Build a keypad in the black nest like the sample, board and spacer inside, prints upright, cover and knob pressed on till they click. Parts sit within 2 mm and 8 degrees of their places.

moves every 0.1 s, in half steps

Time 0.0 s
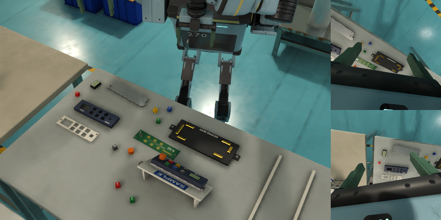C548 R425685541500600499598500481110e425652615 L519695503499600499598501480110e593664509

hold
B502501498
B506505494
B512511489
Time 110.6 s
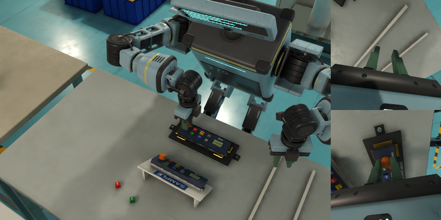C548 R511750449500600500553500585021e450696496 L583733394500600500600500495030e655696414

R500510500
R500510500
R500510500
R500508500
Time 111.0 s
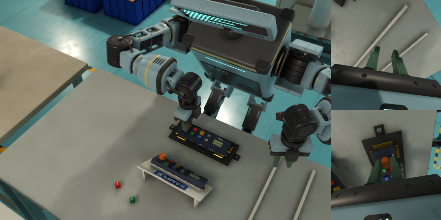C548 R511752449500600500553500585021e450697496 L583733394500600500600500495030e655696414

R500508500
hold
hold
R500504500502498499510
R500504500502500499507
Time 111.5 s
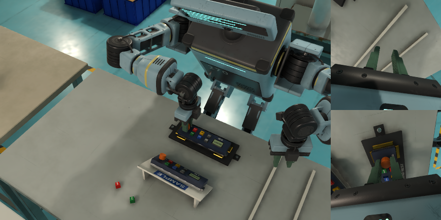C548 R511752449500600500553500585021e450698496 L583733394500600500600500495030e655696414

R500502500500500500500
hold
R500494500
R499484498
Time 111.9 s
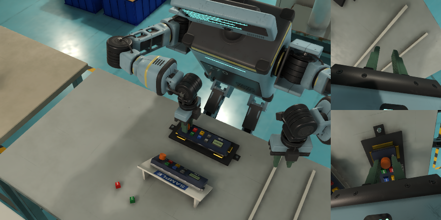C548 R511752449500600500553500585028e450698496 L583733394500600500600500495030e655696414

R499478498
R500480500
R500486500
hold
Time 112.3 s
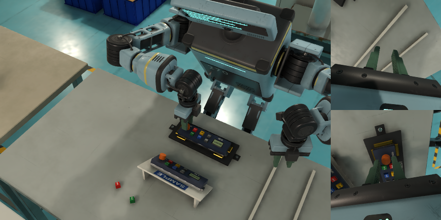C548 R511748449500600500553500585028e450696496 L583733394500600500600500495030e655696414

hold
hold
R501500502500500500472
hold
R500500500
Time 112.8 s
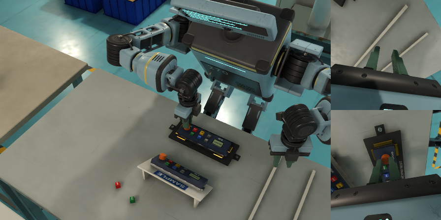C548 R511748449500600500553500585015e450696496 L583733394500600500600500495030e655696414

hold
hold
hold
R500504500
R500508500
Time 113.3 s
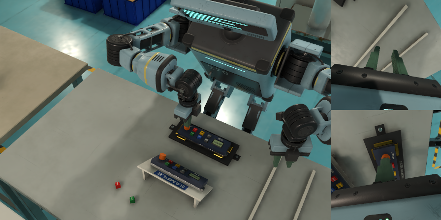C548 R511748449500600500553500585000e450696496 L583733394500600500600500495030e655696414

R500508500
R500508500
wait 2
R500514500
R500520500
R500528500
